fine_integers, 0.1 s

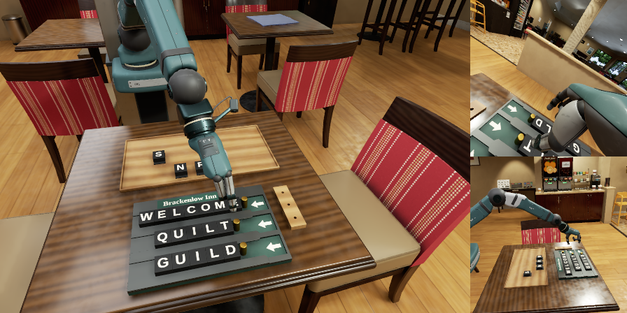R 784 123 893, 12 20 -97, 99 -11 10, 39, tips 14 10 124, 16 84 126, 6 43 72. Camera 1182 0 1328, -74 25 -62, 32 95 1
78385,12299,89311,-22641,-20488,-3429,3864,1446,974,12416,1574,8378,12566,619,4297,7214

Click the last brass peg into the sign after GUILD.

72017,11233,91493,-22609,-20480,-3286,3987,1435,935,12396,1567,8395,12553,573,4376,7350
